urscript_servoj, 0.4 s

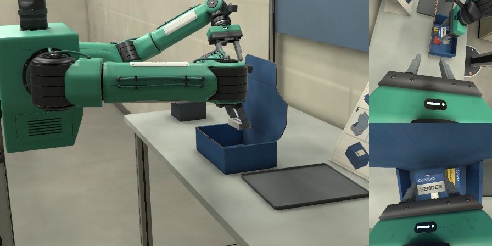R joints 87 14 -92 91 64 -80 74, 654 36 115, 41 4 -91, 9 -100 0, 68. L joints 76 37 -47 73 100 -97 -53, 706 225 279, 2 -61 -79, -100 -1 -2, 50. Torso joints 633. Base. Camera -35 -1608 602, 28 92 -27, 95 -30 -3
servoj([1.5244, 0.2529, -1.6039, 1.5956, 1.1154, -1.3972, 1.2956]) # right
rq_move(98) # right
servoj([1.3260, 0.6397, -0.8135, 1.2746, 1.7380, -1.6971, -0.9280]) # left
rq_move(139) # left
set_torso([0.633])
set_base([0.000, 0.000, 0.0000])

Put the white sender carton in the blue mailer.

servoj([1.4144, 0.2274, -1.6604, 1.5499, 0.9927, -1.3390, 1.3843]) # right
rq_move(120) # right
servoj([1.3273, 0.6400, -0.8126, 1.2749, 1.7391, -1.6981, -0.9269]) # left
set_base([0.000, 0.000, -0.0001])
